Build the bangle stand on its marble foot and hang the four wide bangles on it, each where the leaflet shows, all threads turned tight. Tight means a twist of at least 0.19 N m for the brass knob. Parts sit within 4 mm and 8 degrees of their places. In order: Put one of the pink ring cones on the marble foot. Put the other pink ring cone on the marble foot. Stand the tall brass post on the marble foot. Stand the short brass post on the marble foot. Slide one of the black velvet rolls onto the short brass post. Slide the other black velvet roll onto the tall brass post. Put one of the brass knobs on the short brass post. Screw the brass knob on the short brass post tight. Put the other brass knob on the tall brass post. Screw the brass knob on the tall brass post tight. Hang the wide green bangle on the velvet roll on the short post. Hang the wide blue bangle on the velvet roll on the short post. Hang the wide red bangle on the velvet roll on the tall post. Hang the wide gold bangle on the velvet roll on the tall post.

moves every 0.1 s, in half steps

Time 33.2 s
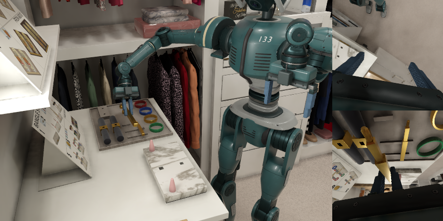C527 R454652537510580441588520543015e496585622 L586599435500600500565500424110e655562412

R522472451500482535500
R523470449502482534500
R523470449505484536500
R523470449505484536500
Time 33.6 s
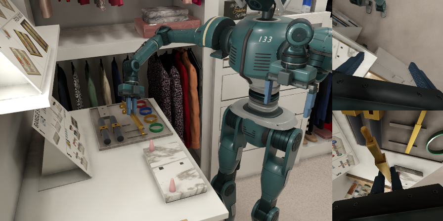C527 R459647527497582443574540554015e496584622 L586599435500600500565500424110e655562412

R524470451506482533500
R524470451508482533500
R524472451508482535500
R524472451510482535500
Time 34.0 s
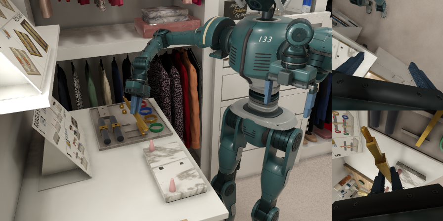C527 R464640516483582446554554565015e493587618 L586599435500600500565500424110e655562412

R524472451512484532500e474518458
R524474451512484532500e473520452
R524478451512484532500
R523486449514484530500
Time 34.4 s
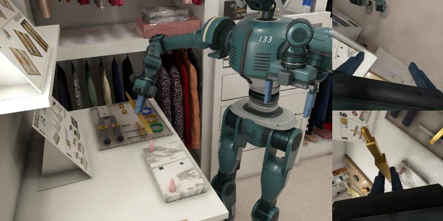C527 R469635506469581451531558575015e488592608 L586599435500600500565500424110e655562412

R525492447516484532500
R525500447518484531500
R527502446518484529500
R527504446520484529500
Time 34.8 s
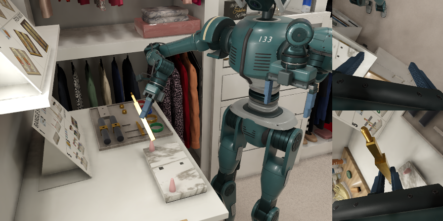C527 R474635495456579457509552585015e483599591 L586599435500600500565500424110e655562412

R527504446520484529500
R529506446522484529500
R527506446522484529500
R529504446523484528500
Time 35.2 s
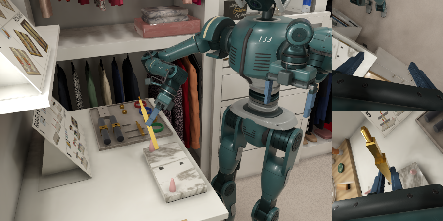C527 R480636483444574463489538592015e481603572 L586599435500600500565500424110e655562412

R527504446523486526500
R527504446525488526500
R527506448525488524500
R528510452524488522500
